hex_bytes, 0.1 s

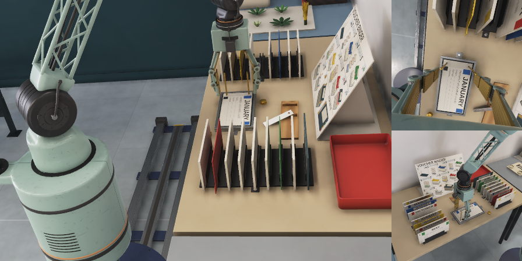R 24 884 1547, 0 100 0, 99 0 -11, 116. Camera 942, -8 56 83, 99 13 0

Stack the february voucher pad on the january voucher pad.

7228027818007FC80D912
